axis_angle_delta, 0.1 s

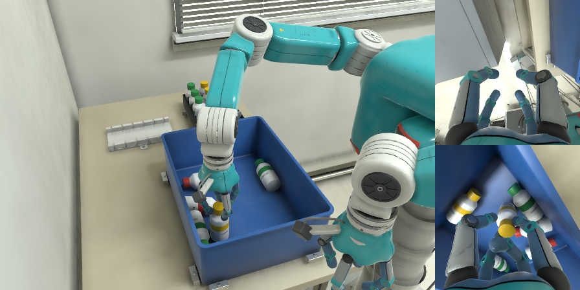R 545 -174 115, 0 0 -100, -18 -98 0, 1, tips 0 -31 123, 19 0 128, 0 -17 79, -18 0 127. L 482 123 200, -1 1 -100, 27 -96 -1, 43, tips 0 28 123, 28 0 123, 0 -28 123, -28 0 123. Base. Camera 818 296 693, -40 -69 -60, -86 50 -1

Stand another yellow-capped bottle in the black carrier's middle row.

right position: 0.0 -0.2 0.6; rotation: -0.80 -0.38 -0.46 0.2; gripper: 0.1; index: -0.8 0.0 -0.3; middle: 0.0 0.0 0.0; ring: 0.7 0.0 -0.2
left position: 0.0 0.0 0.0; gripper: 4.2; thumb: 0.0 0.0 0.0; index: 0.0 0.0 0.0; middle: 0.0 0.0 0.0; ring: 0.0 0.0 0.0
base: 0.0 0.0 0.0
